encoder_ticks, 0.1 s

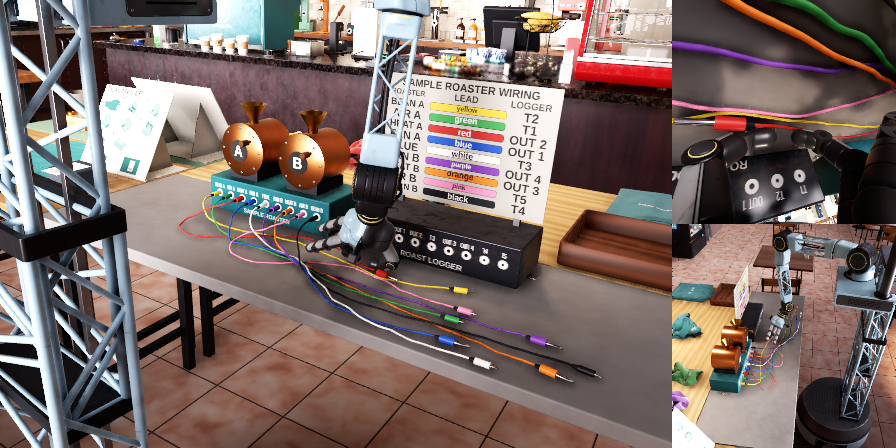R joints 21 87 -4 103 -54 -40 -73, 591 -105 13, 40 34 -85, -28 93 24, 17, tips 0 -21 158, 30 124 157, 0 19 160, -30 124 157. Torso joints 827. Base. Camera -430 -819 586, 73 57 -36, 62 -78 3
2292,3040,2005,3216,1434,1591,1215,17,0,-21,158,30,124,157,0,19,160,-30,124,157,827,0,0,2048

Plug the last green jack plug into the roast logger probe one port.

2295,3043,1994,3240,1446,1567,1192,17,0,-21,158,30,125,157,0,19,160,-30,124,157,827,0,0,2048
